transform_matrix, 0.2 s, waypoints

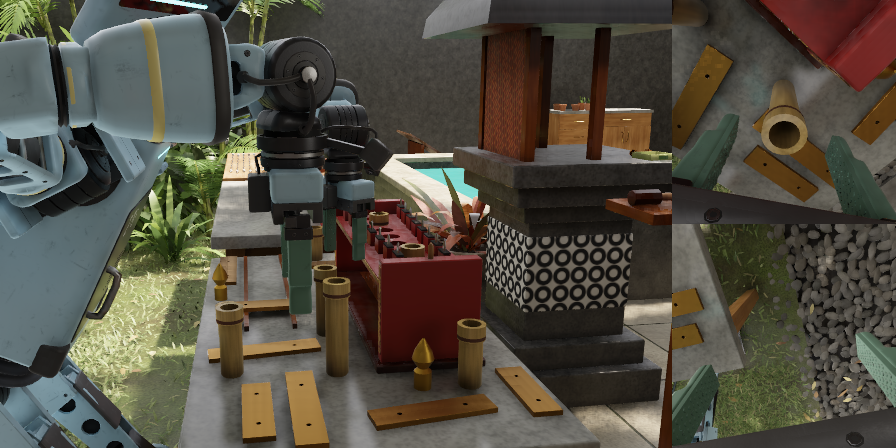R 351 -507 303, 0 0 -100, 0 -100 0, 110. L 467 -75 223, 1 0 -100, 47 -88 1, 70. Base. Camera 306 -1151 506, 13 97 -22, 99 -14 -1
right matrix: 1.000 0.001 -0.001 0.351 0.001 -1.000 0.000 -0.507 -0.001 0.000 -1.000 0.303; gripper: 0.110
left matrix: 0.880 0.475 0.006 0.467 0.475 -0.880 -0.004 -0.075 0.003 0.007 -1.000 0.223; gripper: 0.070
base: 0.000 0.000 0.000

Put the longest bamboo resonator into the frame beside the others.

right matrix: 1.000 0.001 0.000 0.351 0.001 -1.000 0.000 -0.507 0.000 0.000 -1.000 0.303
left matrix: 0.869 0.495 0.004 0.450 0.495 -0.869 -0.005 -0.088 0.001 0.006 -1.000 0.217
